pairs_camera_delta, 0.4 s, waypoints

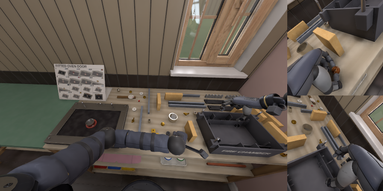R 462 98 509, 0 74 67, -45 -60 67, 63, tips 15 8 124, 23 86 126, 6 86 125, -10 40 66, -21 39 60. L 228 297 569, 18 79 59, -46 59 -66, 10, tips 18 -28 107, 18 -64 109, 6 -44 74, -10 -40 66, -21 -39 60. Base. Head 8 42. Camera 599, 0 -74 -67

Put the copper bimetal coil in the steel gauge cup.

R: grip=+1 thumb thumb_x=+0 thumb_y=+0 thumb_z=+0 middle middle_x=+0 middle_y=+0 middle_z=+0 ring ring_x=+0 ring_y=+0 ring_z=+0 little little_x=+0 little_y=+0 little_z=+0 | L: position x=-1 y=-1 z=-1 grip=-5 thumb thumb_x=+0 thumb_y=-3 thumb_z=-1 index index_x=+1 index_y=+4 index_z=-2 middle middle_x=+0 middle_y=+0 middle_z=-4 ring ring_x=+0 ring_y=+0 ring_z=-4 little little_x=+1 little_y=-1 little_z=-4 | base forward=+0 left=+0 turn_left=+0.0
